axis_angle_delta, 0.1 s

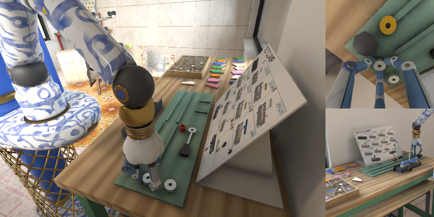R 548 -118 874, 0 0 -100, 94 34 0, 24, tips 0 -20 147, 17 10 146, -18 11 146. Base. Camera 704 -356 1246, -34 79 -52, 93 36 -6

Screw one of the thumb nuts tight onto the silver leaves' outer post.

position: 0.0 0.0 0.0; gripper: 0.8; thumb: 0.0 1.1 -0.5; index: -1.4 -0.8 -0.7; middle: 1.3 -0.8 -0.7
base: 0.0 0.0 0.0
